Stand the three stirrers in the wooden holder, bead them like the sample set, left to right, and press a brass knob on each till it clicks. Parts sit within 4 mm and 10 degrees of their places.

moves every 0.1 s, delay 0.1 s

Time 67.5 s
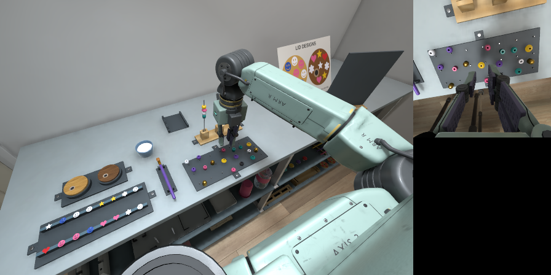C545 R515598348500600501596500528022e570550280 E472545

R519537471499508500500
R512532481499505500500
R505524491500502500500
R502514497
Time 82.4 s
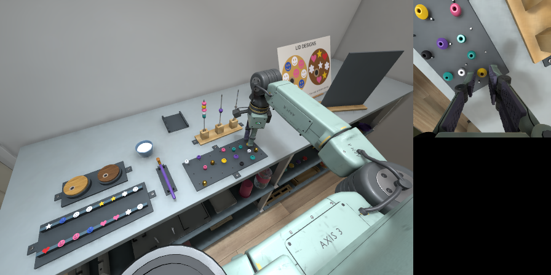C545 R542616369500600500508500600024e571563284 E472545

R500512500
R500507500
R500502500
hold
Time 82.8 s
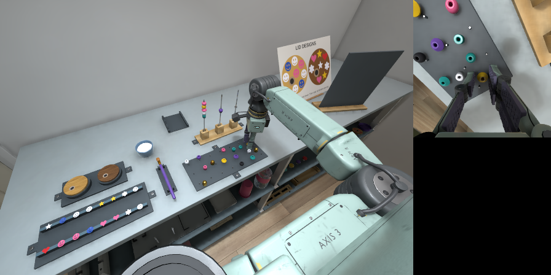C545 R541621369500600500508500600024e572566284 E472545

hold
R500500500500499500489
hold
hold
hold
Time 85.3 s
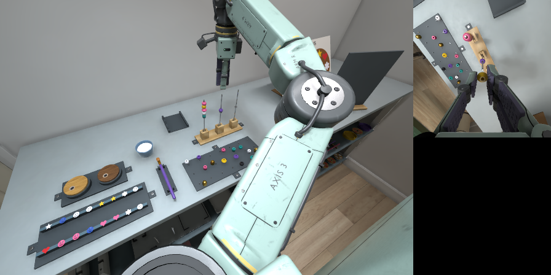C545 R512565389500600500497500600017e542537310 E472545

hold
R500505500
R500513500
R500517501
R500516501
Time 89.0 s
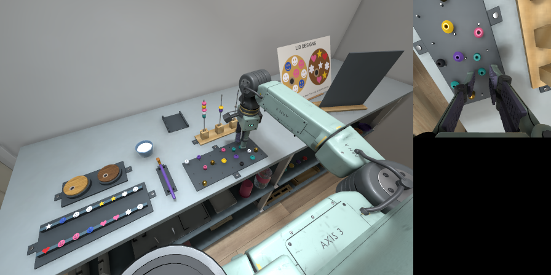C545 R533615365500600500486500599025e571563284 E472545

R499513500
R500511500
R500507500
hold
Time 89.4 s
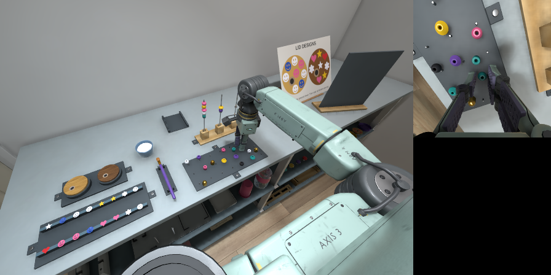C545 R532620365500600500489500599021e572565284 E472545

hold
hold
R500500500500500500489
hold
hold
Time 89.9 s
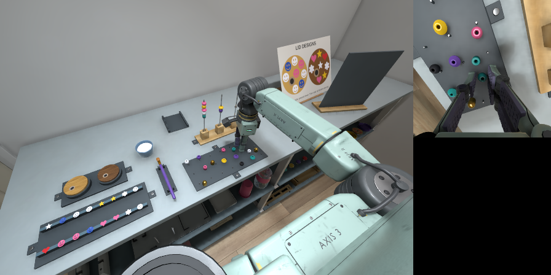C545 R532620365500600500489500599019e572565284 E472545

hold
hold
R500500500500500500495
R500493500
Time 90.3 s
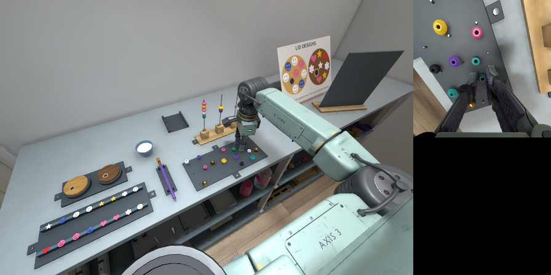C545 R532620365500600500489500599014e572565284 E472545

R500482500
R497471504500498500500
R492461510500494500500
R488455514500491500500
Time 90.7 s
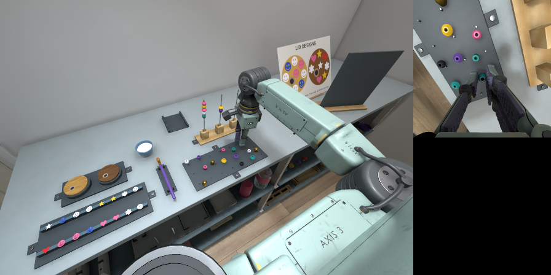C545 R531611366500600500487500599014e571562284 E472545

R486453516500490500500e483471520
R486454517500490500500e481466517
R486454517500489499500e479469518
R485454517500489500500
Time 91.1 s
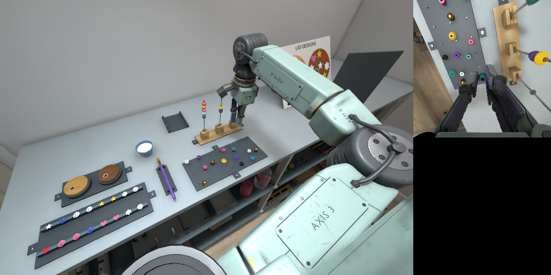C545 R526591373500600500472500596014e564550292 E472545

R484455518500489500500
R483458520500490500500
R480462524500489499500
R480472524501490499500
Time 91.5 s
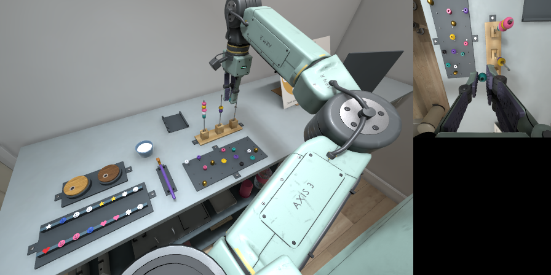C545 R519572381499600499457500590014e554540301 E472545

R482484521501493499500
R488494515501496500500
hold
R500500501
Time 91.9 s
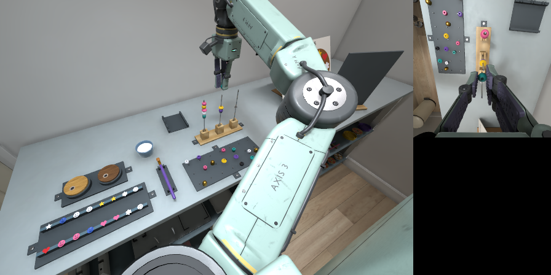C545 R512566389500600500449500586014e542537310 E472545

R501500500500500500500
R500500500
hold
R500505500
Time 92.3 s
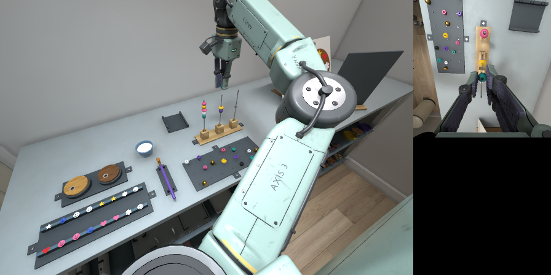C545 R512566389500600500449500586014e542537310 E472545

R500513500
R500518500
R500517500
R500518500
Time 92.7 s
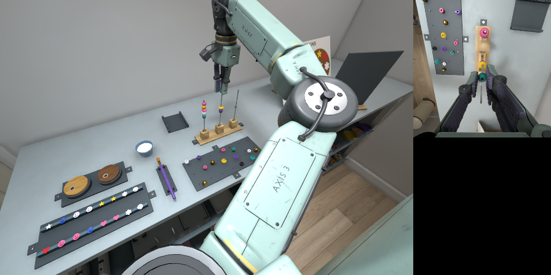C545 R512571389500600500449500586014e544539310 E472545

R499522500
R500526501
R501526501
R500520500
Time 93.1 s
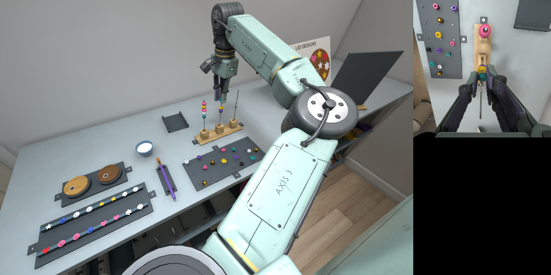C545 R512581389500600500449500586014e547543310 E472545

hold
R500501500
R500500500
hold
R500500500500500500510
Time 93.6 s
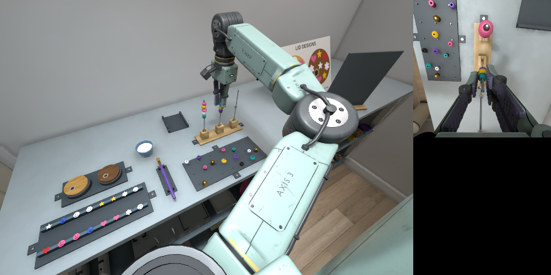C545 R512585389500600500449500586014e548546309 E472545

R500499500500500500508
hold
R500500500
R500494500500499500500
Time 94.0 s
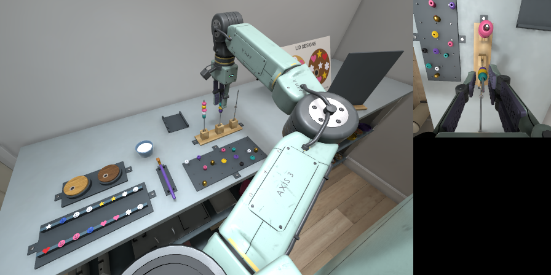C545 R512585389500600500449500586023e548546309 E472545

R500481500500496500500
R502470497500493500500
R507464492500490500500
R516478484500489500500
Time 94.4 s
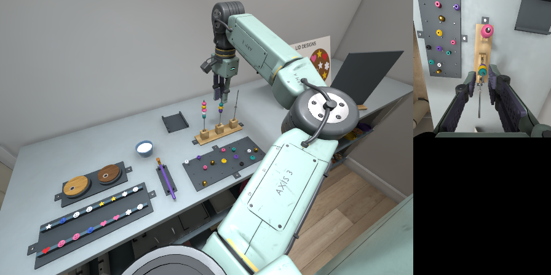C545 R512577389500600500444500583023e547543309 E472545

R525502474500488500500
R532522467500489500500
R532528467499490500500
R532530466499490500500e531510461
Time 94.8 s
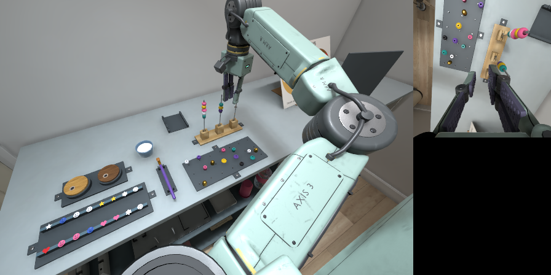C545 R522576379500600501431499572023e556543300 E472545

R531530467499489500500e527504458
R529534469499490500500e524510462
R524539474499492500500
R518547482499494500500
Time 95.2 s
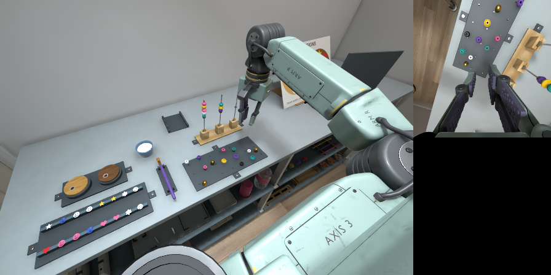C545 R535589365500600501421500561023e568547283 E472545

R510549491
R504546495
R501536498
R500521500
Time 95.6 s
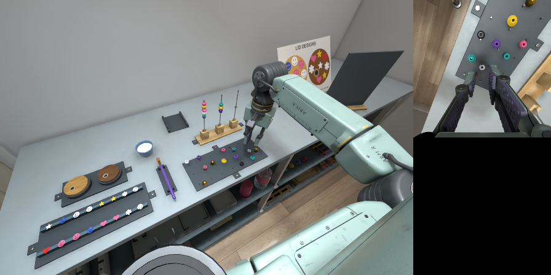C545 R540610360500600500417500556023e574558276 E472545

R500508500
hold
hold
R500506499500500500496
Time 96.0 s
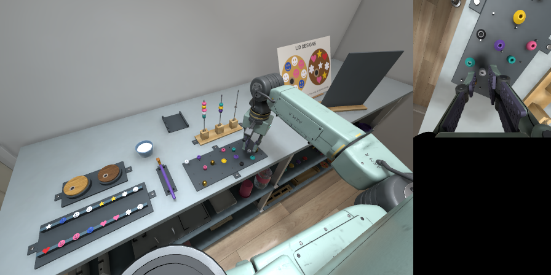C545 R540615360500600500417500556023e574561276 E472545

R500512499
R500513499
R500511500
R500506500
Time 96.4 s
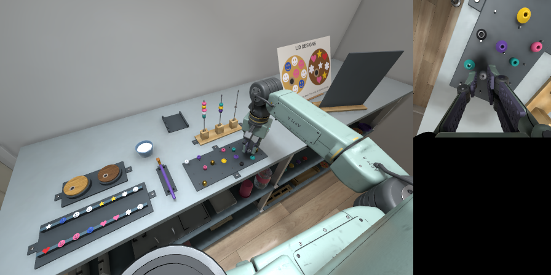C545 R540619359500600500417500556019e575562276 E472545

hold
R500500500
hold
R500500500500500500490
hold
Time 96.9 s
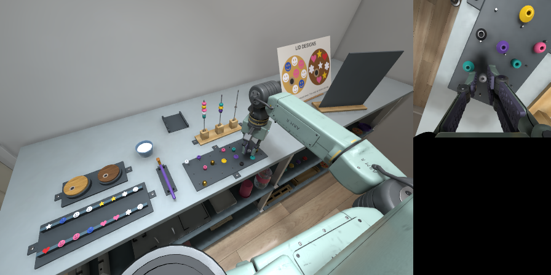C545 R540621359500600500417500556019e575563276 E472545

hold
hold
hold
hold
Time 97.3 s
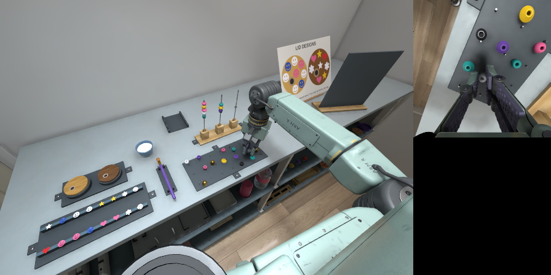C545 R540621359500600500417500556012e575563276 E472545

R500498500500500500496
R499487501
R497474503
R491462510
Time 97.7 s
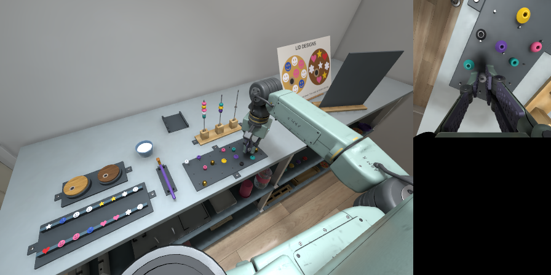C545 R540617360500600500417500556012e574562276 E472545

R485456516
R481452521500500500500
R480453521
R480454521
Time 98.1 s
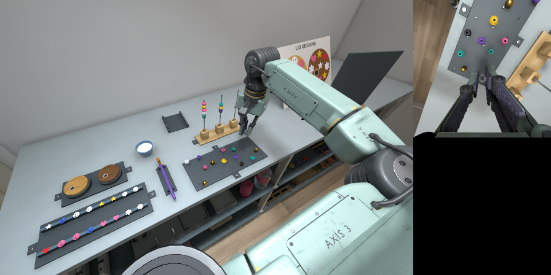C545 R534597367500600500417500557012e570553283 E472545

R480454521
R479455522
R478456524500499500500
R475463527500494500500
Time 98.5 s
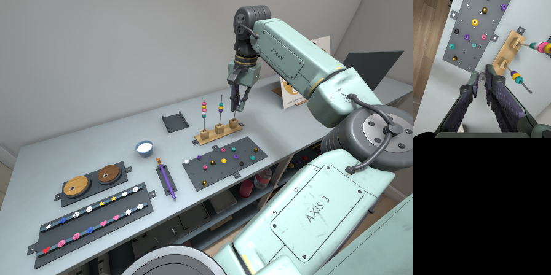C545 R525577376500600500417500556012e560543295 E472545

R472470530501490500500
R475482527501488499500
R482492520501488499500
R490497511501492500500
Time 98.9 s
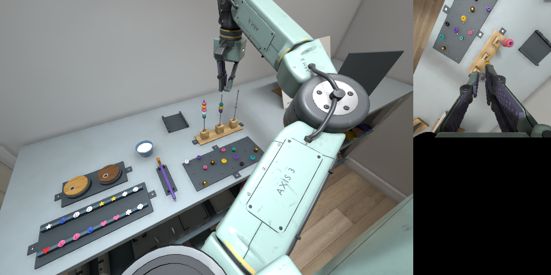C545 R514566388500600499410500543012e545537308 E472545

hold
R500500501
hold
R500501500
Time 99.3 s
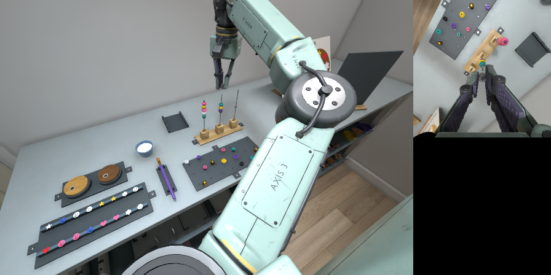C545 R512566389500600500408500539012e542537310 E472545

R500502500
R500508500
R500515500
R500516500
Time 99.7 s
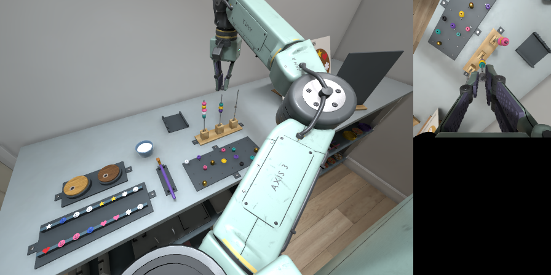C545 R512568389500600500408500539012e542538310 E472545

R500515500
R500515500
R500517500
R500520500
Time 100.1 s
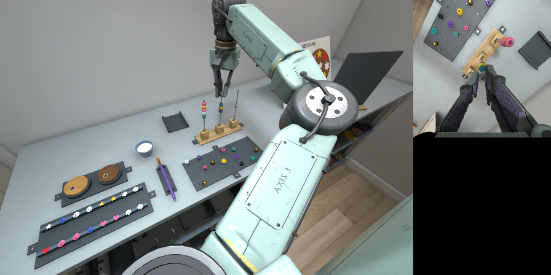C545 R512575389500600500408500539012e545541310 E472545

R500520500
R501512500
hold
hold
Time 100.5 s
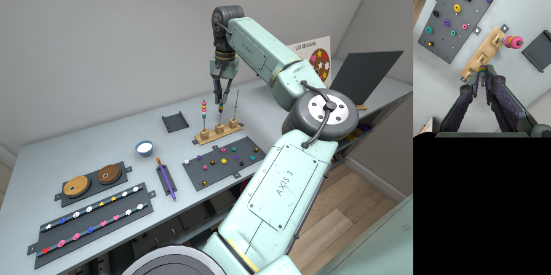C545 R512582389500600500408500540012e547544309 E472545

hold
R499500500500500500512
hold
hold
hold
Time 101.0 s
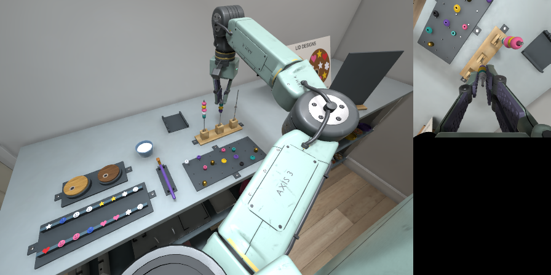C545 R512581389500600500408500540016e547544309 E472545

R500499499
R498493495
R496488488
R496495475500499500500
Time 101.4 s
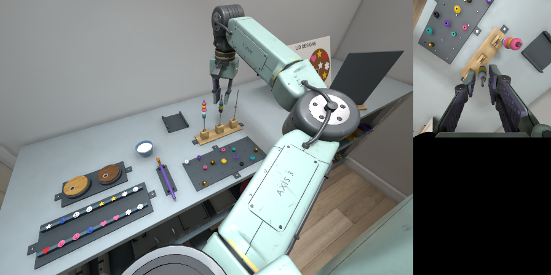C545 R512580388500600500408500540024e547544309 E472545

R498507465500497500500
R506520464499496500500
R515529467499495500500
R519534469499494500500
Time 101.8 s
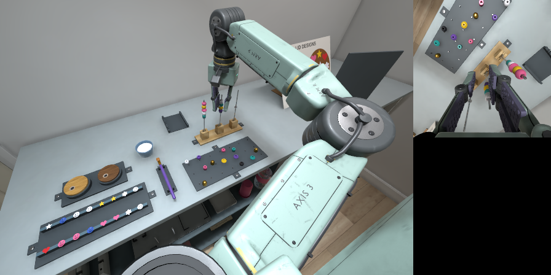C545 R512582376500600501407500536024e556545300 E472545

R520533471499494501500
R519534472499494501500e523518470
R519535472500494500500
R518536474500494500500
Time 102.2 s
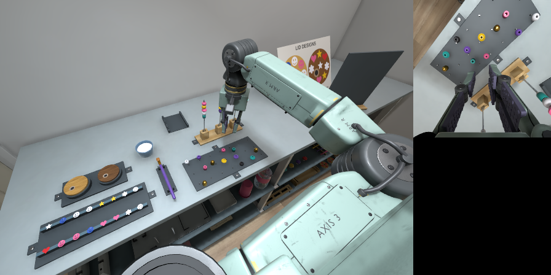C545 R520597363500600500404500528024e568553287 E472545

R515536478499495500500
R509531486499497500500
R504522493
R502511498
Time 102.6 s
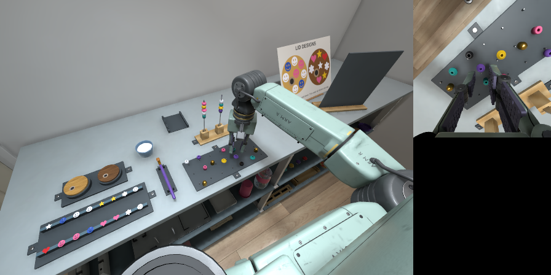C545 R526612354500600500402500521024e574561277 E472545

R500504499
hold
hold
R500505500
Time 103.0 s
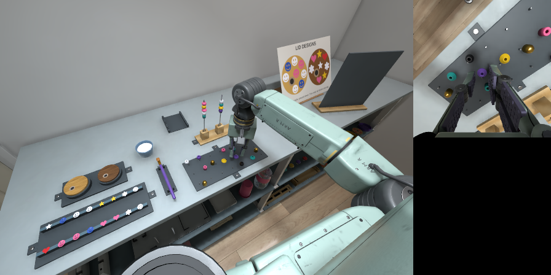C545 R526615353500600500402500521024e574563276 E472545

R500510500
R500512500
R500512500
R500507500
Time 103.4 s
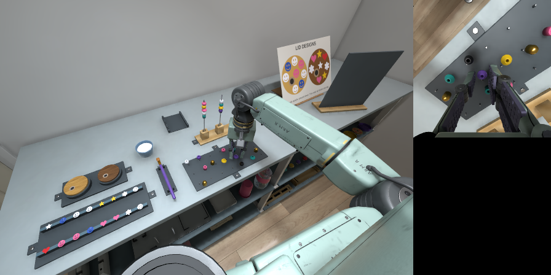C545 R526619353500600500402500521024e575564276 E472545

hold
hold
R500500500500500500489
hold
hold
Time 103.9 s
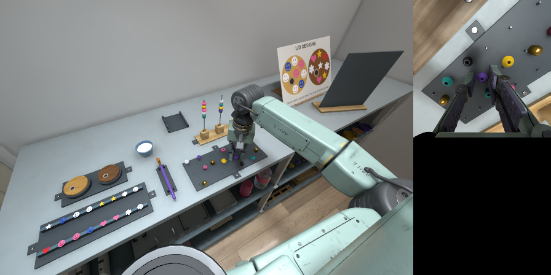C545 R526621353500600500402500521024e575565276 E472545

hold
hold
R500500500500500500493
R500498500500500500504
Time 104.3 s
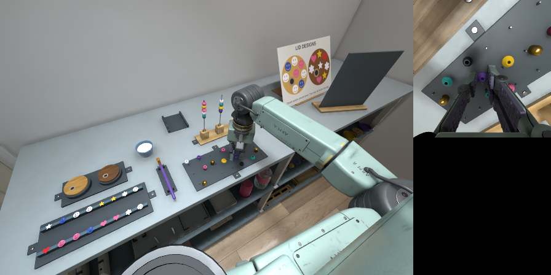C545 R526621353500600500402500521018e575565276 E472545

R500487501
R499474504500501500500
R495462511500507500500
R492456519500513500500
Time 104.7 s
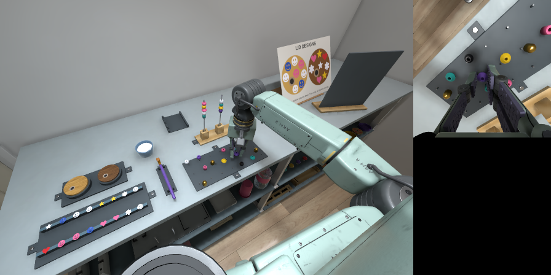C545 R526615354500600500402500521017e574562277 E472545

R491454524500515500500
R490453525500516500500
R490452526500516500500
R490453526500516500500
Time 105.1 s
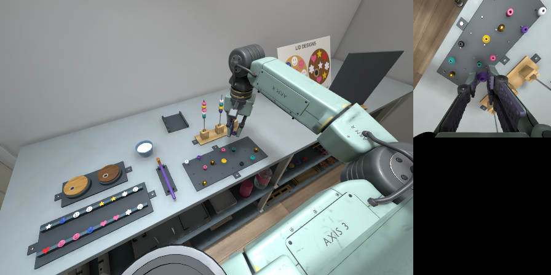C545 R522595363500600500409500542017e568551286 E472545

R490454527500516500500
R489456528501516499500
R487461533501517499500
R486469536501516500500
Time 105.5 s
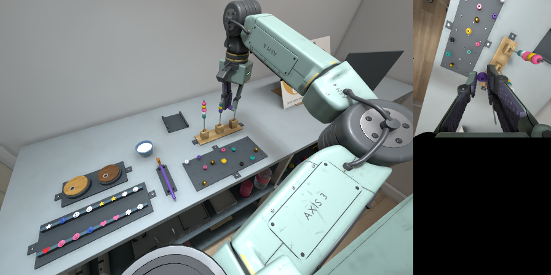C545 R518575375500600500422500562017e556540297 E472545

R488481533500513500500
R490491526501509499500
R495498514501505499500
R499500505
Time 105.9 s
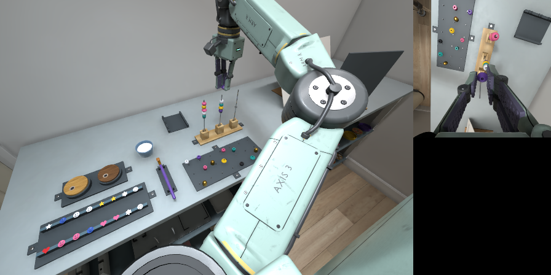C545 R513565388499600499435500576017e542535309 E472545

hold
hold
hold
hold
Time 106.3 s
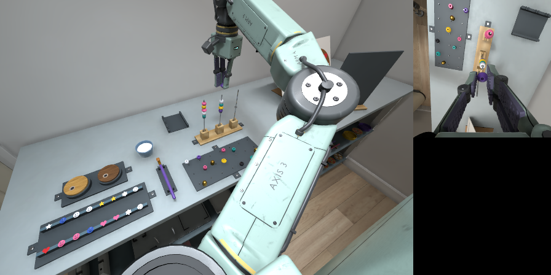C545 R512565389500600500436500577017e541535309 E472545

R499508500
R499515500
R499517500
R499515500
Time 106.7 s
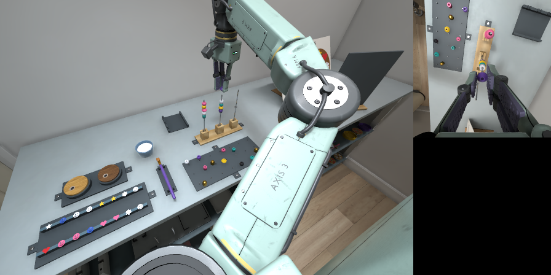C545 R512569389500600500436500577017e542536309 E472545

R500513500
R500512499
R500513500
R500514501
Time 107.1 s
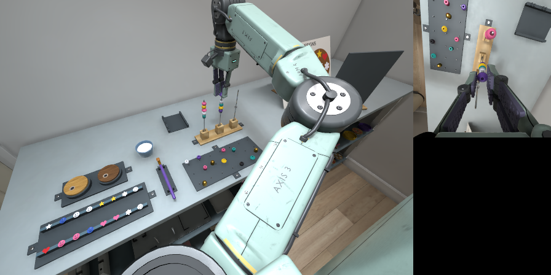C545 R512575389500600500436500577017e545539309 E472545

R501510500
hold
hold
hold
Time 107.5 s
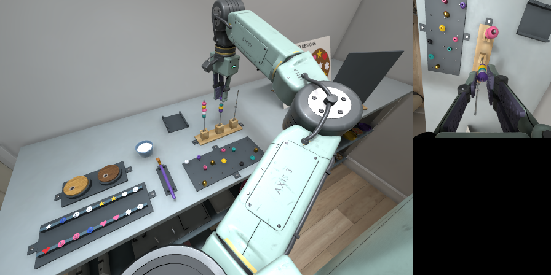C545 R512578389500600500436500577017e546541309 E472545

R500500501500500500510
R500500500500500500508
hold
hold
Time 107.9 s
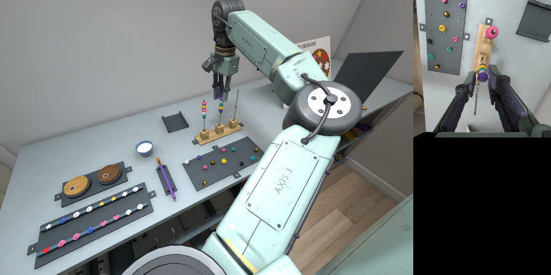C545 R512578389500600500436500577025e546541309 E472545

R499498500
R495489497
R491480491500501500500
R488482477500505500500
